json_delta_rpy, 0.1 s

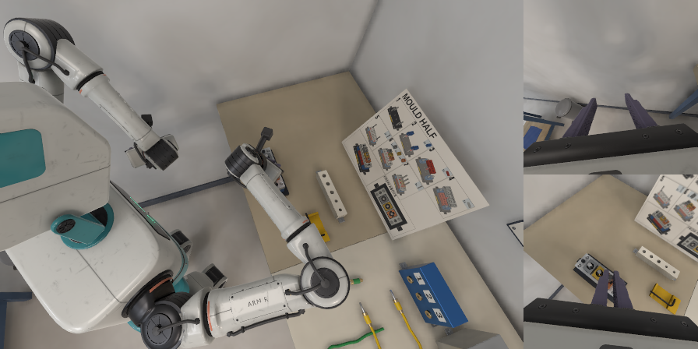R 516 -123 1041, 53 0 -85, 0 -100 0, 11. L 274 227 1066, 1 73 -69, 96 -21 -20, 67. Base. Camera 205 -334 1780, 32 27 -91, 67 -75 1

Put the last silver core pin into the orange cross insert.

{"right": {"position": {"x": -0.1, "y": 0.0, "z": -2.5}, "grip": 0.00}}
